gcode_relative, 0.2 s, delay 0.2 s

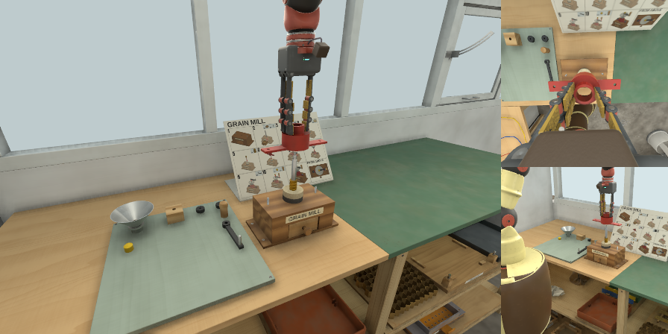R 588 -331 296, -1 0 -100, -35 -94 0, 41. Base. Camera 231 163 428, 68 -63 -38, -69 -73 -2

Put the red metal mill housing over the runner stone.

G91 G1 X-0.1 Y0.5 Z-40.2 A0.0 B0.0 C0.0 S31.8
